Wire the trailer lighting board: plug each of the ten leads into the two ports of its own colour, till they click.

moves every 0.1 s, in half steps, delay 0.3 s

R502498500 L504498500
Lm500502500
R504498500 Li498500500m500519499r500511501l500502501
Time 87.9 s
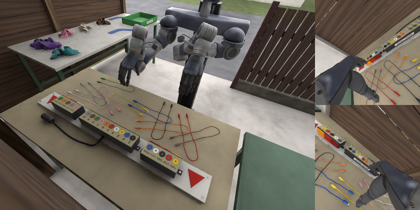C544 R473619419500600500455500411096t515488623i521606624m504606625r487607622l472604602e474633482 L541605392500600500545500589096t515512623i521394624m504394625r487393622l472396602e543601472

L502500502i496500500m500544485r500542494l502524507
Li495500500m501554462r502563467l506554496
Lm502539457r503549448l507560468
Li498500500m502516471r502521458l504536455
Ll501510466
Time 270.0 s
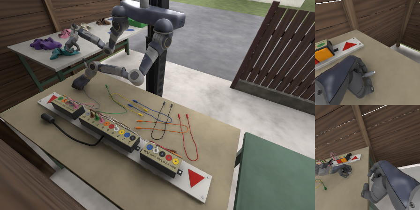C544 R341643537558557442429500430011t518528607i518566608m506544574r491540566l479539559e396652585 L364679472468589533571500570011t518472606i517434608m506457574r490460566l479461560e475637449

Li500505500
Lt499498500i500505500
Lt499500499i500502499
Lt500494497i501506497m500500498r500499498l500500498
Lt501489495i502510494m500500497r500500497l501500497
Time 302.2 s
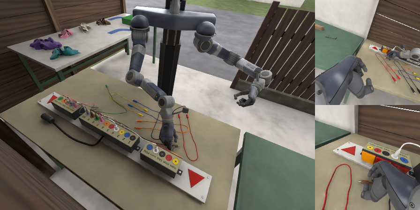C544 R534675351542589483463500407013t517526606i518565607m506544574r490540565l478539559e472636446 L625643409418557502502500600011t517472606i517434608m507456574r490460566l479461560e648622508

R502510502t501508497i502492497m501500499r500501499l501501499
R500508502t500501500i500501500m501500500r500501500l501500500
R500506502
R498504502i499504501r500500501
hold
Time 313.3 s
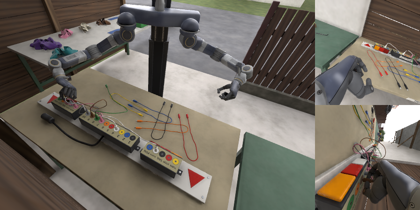C544 R376656406492561421599494484002t517534606i519556608m507545563r490543556l478542551e388629515 L602643421418557501502500600011t517472606i517434608m507456574r490460566l479461560e625622521

R499508506499500494500t505528479i506475479
R499512506t505529479
R501514506m500500499r499501499
R501516506i507474478l500500499
R502518504t506528478i507473477
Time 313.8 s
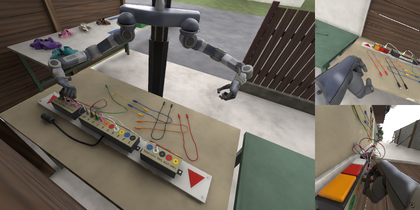C544 R376656406493561421598491484001t516535607i518556608m507545564r490542557l478542552e389629515 L602643422418557501502500600011t517472606i517434608m507456574r490460566l479461560e625622521

R501518506
R501522506
hold
hold
R504512504
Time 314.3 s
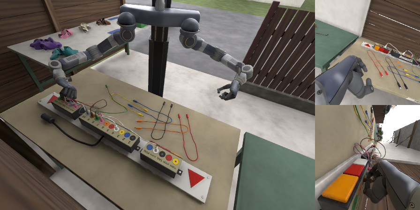C544 R376657406493560420598491484000t515536607i518557609m507545563r489543556l478542551e389630515 L603643422418557501502500600011t517472606i517434608m507456574r490460566l479461560e625622521

R504506502
R504502502
R504498502
hold
R504498502
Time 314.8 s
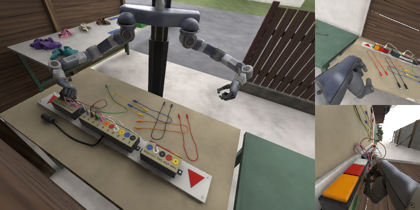C544 R376658406493561421598491484000t515536606i518557609m507545563r489543556l478542551e389630514 L602643421418557501502500600011t517472606i517434608m507456574r490460566l479461560e625622521

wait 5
Rt505526482i506475480m500500501r500500501l500500501
Rt503514491i503486490m500499505r501498503l500500503
Rt502499498i500502497m500498508r501497508l501499505
Rt502493500i499509499m499500506r500498505l501498504
Rt502492501i499510500m499500506r500499504l501499503
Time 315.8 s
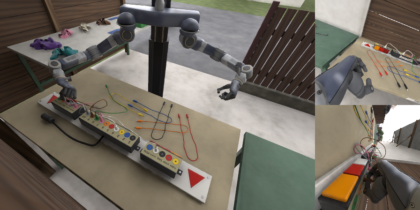C544 R376658406493561421598491484000t516536607i518557609m507545563r489543556l478542551e389630514 L602643422418557501502500600011t517472606i517434608m507456574r490460566l479461560e625622521

Rt501493502i499507501m500500505r500500504
Rt500498500i500501500m500500502r500500504l500500502
Rt500501499m500500501r500500505
R503488512i500499500r499500505l500500502
R506470533r499501504
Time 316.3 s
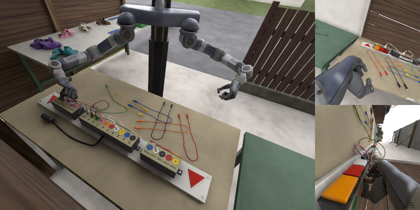C544 R376658407493561421598491485013t518527607i518566608m506543573r490540563l478540557e389630515 L602643422418557501502500600011t517472606i517434608m507456574r490460566l479461560e625622521

R513444552502500500500r500501501l501499501e493488549
R522418561504500500500r500500498e490476557
R548416560510498499500e490472555
R581436551518498498500r500500498e493474546
R608466542526496497500r500500498e493474531
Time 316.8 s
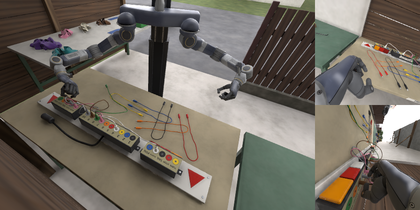C544 R378651412493561421598491484011t518528606i518566608m506543574r490540569l478540559e389630521 L602643421418557501502500600011t517472606i517434608m507456574r490460566l479461560e625622521

R621488533533496495500e488470515
R624502528537496494500e483464494
R624508526541494494500e479460476
R624510526543494495500e478458457
R624510526543494497500e481458438
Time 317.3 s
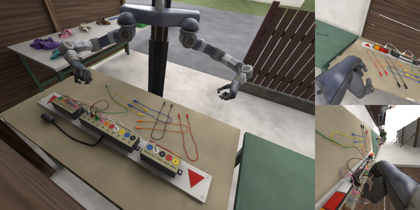C544 R401638426495576435599493485011t518529606i518566608m506543574r490540566l479539559e386622532 L602643422418557501502500600011t517472606i517434608m507456574r490460566l479461560e625622521

R622510523545496497500e482454422
R622512523547496495500e490456406
R622512523547494495500e501464394
R622512523545494497500e515470385
R622512521545496497500e527480382
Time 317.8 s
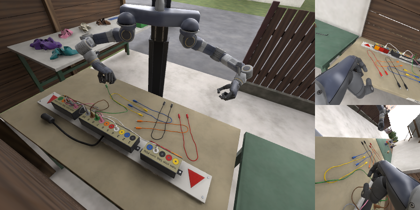C544 R435642434500595470599496487011t518529606i518566608m506543574r490540566l479539559e381610518 L602643422418557501502500600011t517472606i517434608m507456574r490460566l479461560e625622521

R622512523543496497500e541492384
R624514524540496498500e552500387
R626514524538496498500e564508392
R622514525534496498500e571510403
R616514525530498497500e576512416
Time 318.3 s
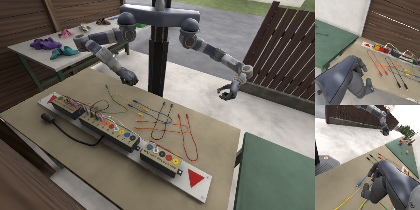C544 R469645441503599512600498490011t518529606i518566608m506543574r490540566l479539559e386603488 L602643421418557501502500600011t517472606i517434608m507456574r490460566l479461560e625622521

R600512523522498498500
R576510518514498500500
R547506513508500499500
R519502506
hold
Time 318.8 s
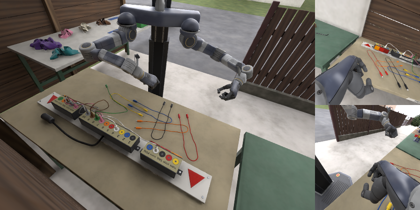C544 R501649448502591542600500494011t518529606i518566608m506543574r490540566l479539559e405605462 L603643421418557501502500600011t517472606i517434608m507456574r490460566l479461560e625622521

R496498502
hold
hold
hold
hold
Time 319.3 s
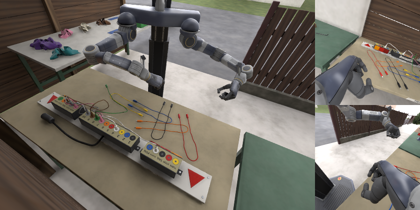C544 R507650450503589546600500494011t518529606i518566608m506543574r490540566l479539559e410606459 L603643422418557501502500600011t517472606i517434608m507456574r490460566l479461560e625622521

R496500502
hold
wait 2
B501503498
B504512492
B508525484
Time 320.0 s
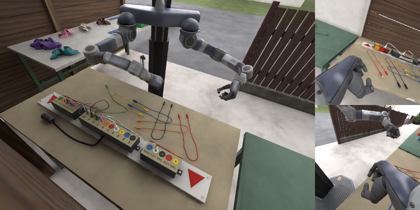C544 R507650450503589545600500494011t518529606i518566608m506543574r490540566l479539559e410607459 L603643421418557501502500600011t517472606i517434608m507456574r490460566l479461560e625622521

B512538476
B516548471
B518553467
B519555465
B518553466
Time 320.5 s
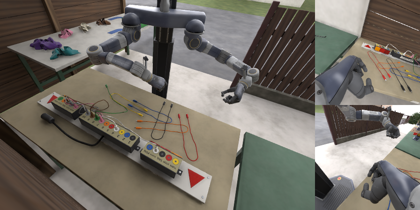C544 R513650445506589545599500488011t518529606i518566608m506543574r490540566l479539559e416607460 L607642411418557506507500600011t517472606i517434608m507456574r490460566l479461560e634622512

B517548469
B514539475
B510529481
R495498506 B505516489
hold
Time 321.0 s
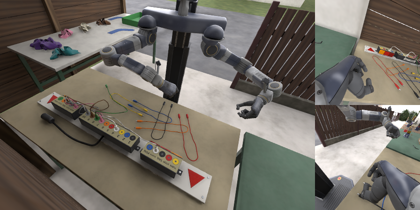C544 R530650431511589544597501476011t518529606i518566608m506543574r490540566l479539559e434607458 L619643386419557516520500598011t517472606i517434608m507456574r490460566l479461560e657622482

hold
hold
hold
hold
hold
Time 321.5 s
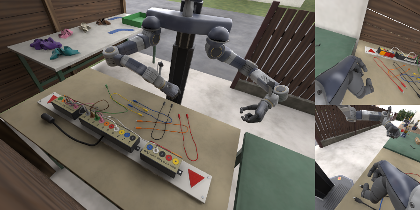C544 R532650428512589544596500473011t518529606i518566608m506543574r490540566l479539559e439607458 L620642381420557518522500598011t517472606i517434608m507456574r490460566l479461560e663622474

hold
hold
hold
hold
R500524502
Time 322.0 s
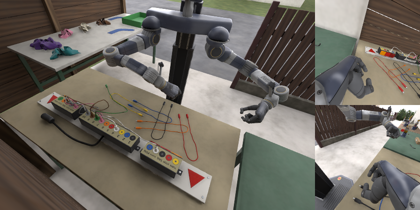C544 R533650428512589544596500473011t518529606i518566608m506543574r490540566l479539559e439607457 L620643380420557518522500598011t517472606i517434608m507456574r490460566l479461560e663622473

R502550504
R502568504e508534505
R500574504e510536505
R500566504e510534505
R500548502e508524503
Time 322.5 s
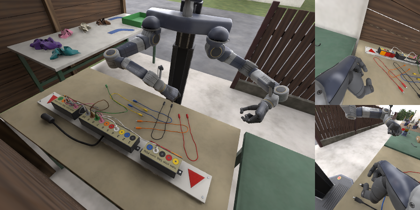C544 R533657428512589544596500473011t518529606i518566608m506543574r490540566l479539559e440610458 L620643380420557518522500598011t517472606i517434608m507456574r490460566l479461560e663622473

R500524502498498500500
hold
hold
hold
R506512503500488500500
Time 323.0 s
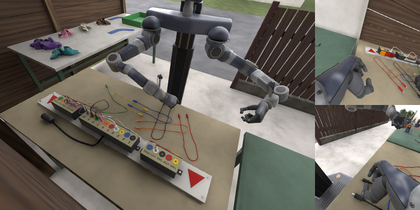C544 R533670428512589544597500474011t518529606i518566608m506543574r490540566l479539559e442617459 L620643380420557518522500598011t517472606i517434608m507456574r490460566l479461560e663622473

R512526501500476500500
R512532501500474500500
R508530501500482500500
R504526502500490500500
R500520504
hold
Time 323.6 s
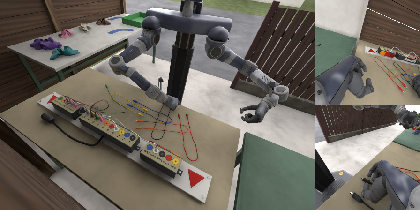C544 R535675428506589545599500487011t518529606i518566608m506543574r490540566l479539559e447619455 L620643380420557518522500598011t517472606i517434608m507456574r490460566l479461560e663622473

hold
R500504502
hold
Rt499504501i500496501
R498502502
Rt499504500i500495500
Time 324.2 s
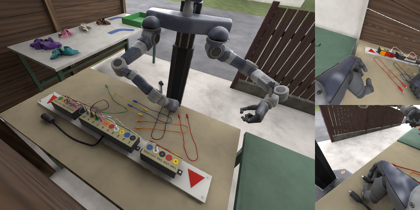C544 R535679428504589545600500492011t518528606i518565607m506543574r490540566l479539559e449622454 L620643380420557518522500598011t517472606i517434608m507456574r490460566l479461560e663622473

Rt499503500i500495500
Ri501495500
Rt500502500i501495500
Rt500500499i500498499
Rt500504497i501495497m500500498r500500498l500500499
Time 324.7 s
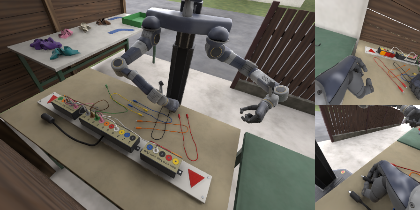C544 R535679428504589545600500492004t518533606i518560608m506543574r490540566l479539559e449622454 L620643380420557518522500598011t517472606i517434608m507456574r490460566l479461560e663622473

Rt500509495i501492495m500500497r500500497l500500497
Rt501510495i502491495m500500497r500500497
Rt501510496i502490495m500500497r500500497l501501497
Rm500500497r500500497
Rm500500497r500500497l501501498
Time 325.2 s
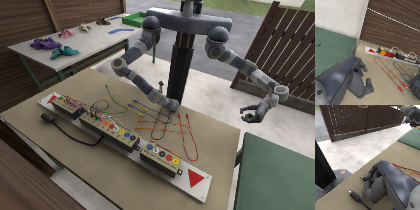C544 R535679428504589545600500492001t518535605i519557607m506543572r490540564l479539557e450622454 L620643380420557518522500598011t517472606i517434608m507456574r490460566l479461560e663622473

Rm500500497r500500497l500500498
hold
R500496504m500500497r500501497l500500498
R500472504e494482495
R498444502498502500500t502508497i501491495m500501497l500501498e487466495
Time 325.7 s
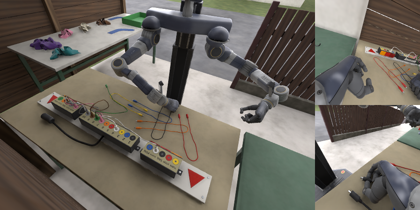C544 R535679428504589545600500492000t518535605i520557607m506543567r490540560l479540553e449622454 L620643380420557518522500598011t517472606i517434608m507456574r490460566l479461560e663622473

R496416498490506501500t502504499i500494498r500501499e474452499
R495402491480510502500t502503499i500495498l500501499e467442505
R493400473467516505500t501503499m500501499r500501499e467432506
R487410448459520508500r500501499e471428507
R482434428455522509500r499502499e481436504
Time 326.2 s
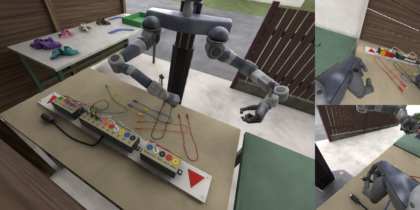C544 R535666427504591540599500489001t518535606i519557608m506544563r490541557l478541551e446615453 L620643380420557518522500598011t517472606i517434608m507456574r490460566l479461560e663622473

R481460415453524511500e492450501
R481478411452524515500e496454498
R481488411452524517500t501504498e505450489
R483494414454526519500t501506498i501493496
R483494416453526523500t501507497i501492495
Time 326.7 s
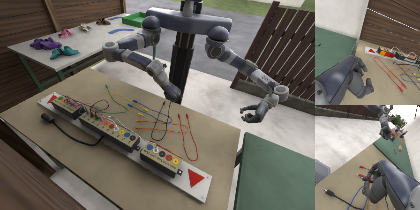C544 R531648408500600501595500469002t518534606i519557608m506545562r490543556l478542551e440598455 L620643380420557518522500598011t517472606i517434608m507456574r490460566l479461560e663622473

R483496416453524525500t501508497i501491495
R485494412453524527500t501509496i501491494
R484496408455526529500t501510495i502490494
R484496406457526529500e563514455
R483496400460524532500t502511495i503489494e569516455
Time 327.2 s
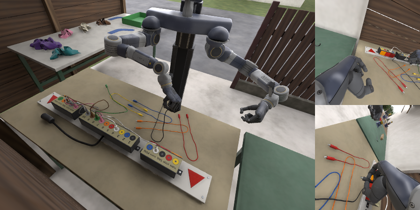C544 R526645382476589461585501448002t518534606i518557608m506545562r489543556l478542551e445587450 L620643380420557518522500598011t517472606i517434608m507456574r490460566l479461560e663622473

R481496395462524532500e575518458
R479500395468522531500i500488493e581522460
R477502395473518527500e580524468 Le500498498
R477508399482512518500e569526477
R476520409491506511500e562530483
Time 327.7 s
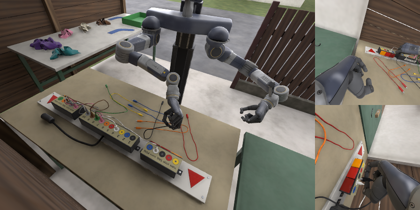C544 R520643354444559443571500430000t517535606i527555607m506545562r489543556l478542551e462589438 L620643380420557518522500598011t517472606i517434608m507456574r490460566l479461560e663622473

R477532435
R482536462
R490526485
R494510499t502510496i501491495
R498502504t502506498i501494497
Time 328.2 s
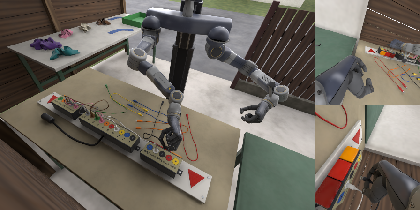C544 R515647330433546442565500424001t518535606i519556608m506545562r489543556l478542551e479596432 L620643380420557518522500598011t517472606i517434608m507456574r490460566l479461560e663622473

Rt502505498i501495497
Rt501505498
hold
hold
R500504502499500512500
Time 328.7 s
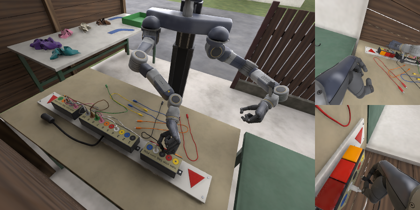C544 R514649329433545442566500425002t520534606i519557608m506545562r489543556l478542551e480598432 L620643380420557518522500598011t517472606i517434608m507456574r490460566l479461560e663622474

R502510502500500522500
R504514502499500526500
R502514502499500524500
R500510504500500516500
R498506504
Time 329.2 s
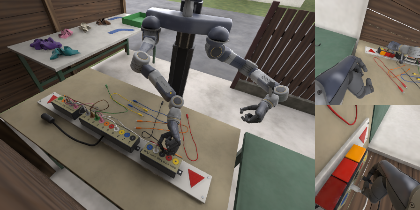C544 R514651329428538441565507425002t520534606i518557608m506545562r489543556l478542551e483599432 L620643380420557518522500598011t517472606i517434608m507456574r490460566l479461560e663622473

R498506504
R500506502
R500506502
R500508504500500498500
R500508504507502489500
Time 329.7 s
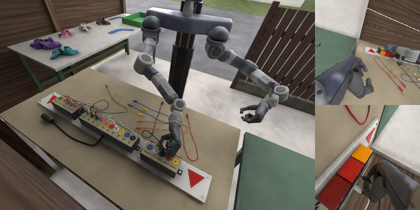C544 R514653329425531442564513424002t520534606i518557608m506545562r489543556l478542551e487602432 L620643380420557518522500598011t517472606i517434608m507456574r490460566l479461560e663622473

R498508502516504480500t500507497i501494496
R496506502521504476500t501508497i502492496
R498504504521504476500t501509496i502491495
R498504504521504476500t502510496i502490494
R498504504518504478500i502488493e500496498
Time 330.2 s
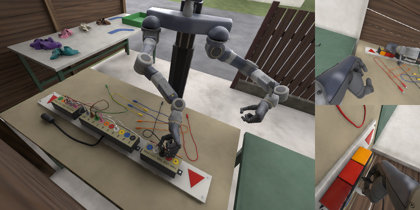C544 R515655329427542446564513424002t518534606i518557608m506545562r489543556l478542551e487602432 L620643380420557518522500598011t517472606i517434608m507456574r490460566l479461560e663622473

R498504504512502485500t502511495
Rt501511494
R495504506i500487492
hold
hold
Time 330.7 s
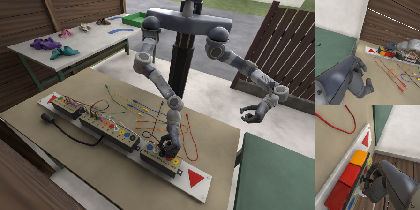C544 R515656329435561454564513425002t518535606i521558609m506545562r489543556l478542551e486600432 L620643380420557518522500598011t517472606i517434608m507456574r490460566l479461560e663622473

hold
hold
hold
R489504511483502486500t502514492i499485490m500500501l500500501
R486508515471502475500t503523485i501478483r500499501
R490512515478500480500t505527481i503474478
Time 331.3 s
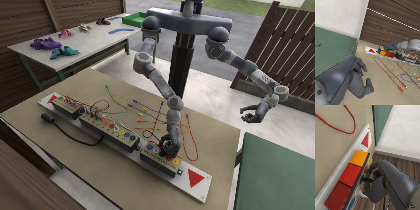C544 R515656329435561454565512425001t517535606i522557609m506545562r489543556l478542551e485600432 L620643380420557518522500598011t517472606i517434608m507456574r490460566l479461560e663622473

R493514509i505473478
R495516506t506527480i506473477r500501499l501500500
R495520506i507472477
R495522506
R495524506
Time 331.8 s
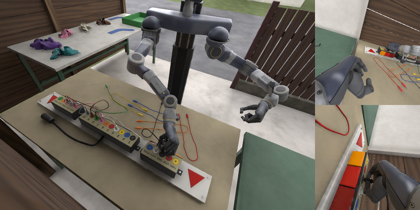C544 R515656330443561445565493424001t516536606i518559609m506545563r490542557l478542551e476603434 L620643381420557518522500598011t517472606i517434608m507456574r490460566l479461560e663622473

R497522508
hold
hold
R497514508502500496500
R497508508501500494500
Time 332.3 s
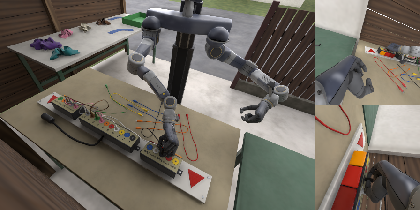C544 R515658330443561445565492424000t515538605i518560609m506545563r490543556l478542551e477604434 L620643381420557518522500597011t517472606i517434608m507456574r490460566l479461560e663622473

R497510508e498500500
R499514508
R499518508
R499522508
hold
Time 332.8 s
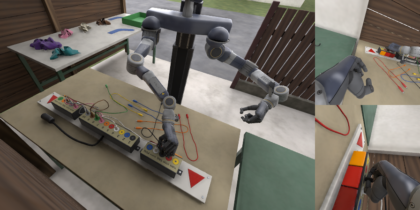C544 R514658330444562445564490424000t515538605i518560609m506545563r490543556l478542551e476604434 L620643380420557518522500598011t517472606i517434608m507456574r490460566l479461560e663622473

hold
hold
R499510508
R499504508
R499502506
R499498506
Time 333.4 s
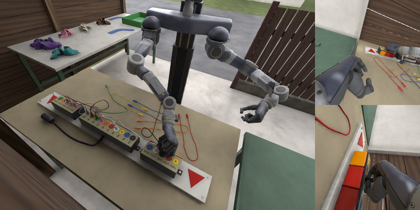C544 R514659330444562445564490424000t515539605i518560609m506545563r490543556l478542551e476604434 L620643380420557518522500598011t517472606i517434608m507456574r490460566l479461560e663622473

hold
hold
hold
Rt506522484i507472479r500499500
Rt504511493i504484489m500499504r500500503l501499503
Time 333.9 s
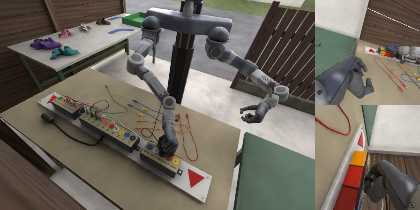C544 R514659330444562445564491424000t515538605i518560610m506545563r490543556l478542551e476604434 L620643380420557518522500598011t517472606i517434608m507456574r490460566l479461560e663622473

Rt502496499i500499496m500498508r500496506l501497505
Rt502490501i500506498m500500507r500498505l500499504
Rt502489502i500506498m500500503r500499504l500499503
Rt500493502i499505500m500500502r500500504
Ri500502500m500499504r500500504l500500502
Rt500501500i500500501r500500505
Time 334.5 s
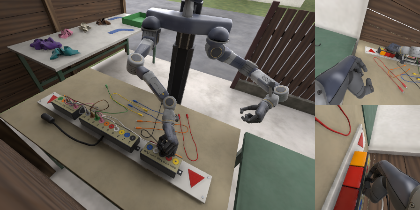C544 R515659331444562445564491424007t517532605i518563607m506544571r490540562l478540556e476604434 L620643380420557518522500598011t517472606i517434608m507456574r490460566l479461560e663622474

R505490509t500501500m500500502r500500505l501500502
R518472524
R528448537r501500500
R531428546500500498500r500500498e484456500
R529424551505496494500e473448505
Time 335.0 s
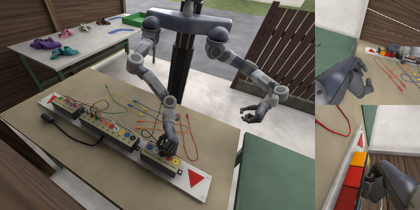C544 R515657332444562445564491424011t518528607i518566608m506543574r490540569l479539559e475603434 L620643380420557518522500598011t517472606i517434608m507456574r490460566l479461560e663622473

R526436559513486487500r500500498
R523458567524478481500
R520480575531474475500r500500499
R520498579535470472500e445486528 Le498500498
R518508574537468474500
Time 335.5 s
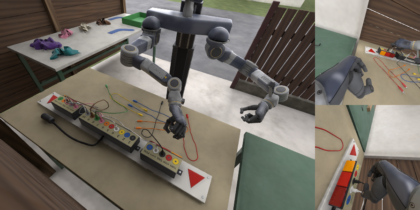C544 R524641345453569446569491428011t517529607i518566608m506543574r490540567l479539559e468593436 L621643380420557518522500598011t517472606i517434608m507456574r490460566l479461560e663622473

R517512568539468476500
R517518564541468476500
R518518560543468478500
R516518560544468481500
R517518562544468483500
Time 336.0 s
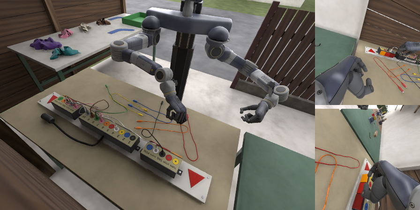C544 R530642365484592465585495448011t517529607i518566608m506543574r490540566l479539559e454590442 L620643380420557518522500598011t517472606i517434608m507456574r490460566l479461560e663622473

R519520562544468487500
R519524562545468491500
R521526565545468493500e543520478
R521532567545468495500
R521542567542470499500
